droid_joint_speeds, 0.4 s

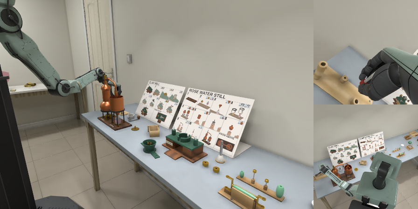R joints -73 29 76 -19 -64 27, 330 678 136, 9 12 -99, 66 74 14, 7, tips 19 41 149, 30 67 150, 8 66 150, -13 52 67. Torso joints 674. Base. Camera 809 -779 486, -9 96 -27, 100 9 -1

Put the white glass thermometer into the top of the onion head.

[0.00, -0.01, -0.03, -0.01, 0.03, 0.01, 1.00, 0.000, 0.000, 0.000, 0.000, 0.000, 0.000, 0.000, 0.000, 0.000, 0.000, 0.000, 0.000, 0.043, 0.000, 0.000, 0.000]
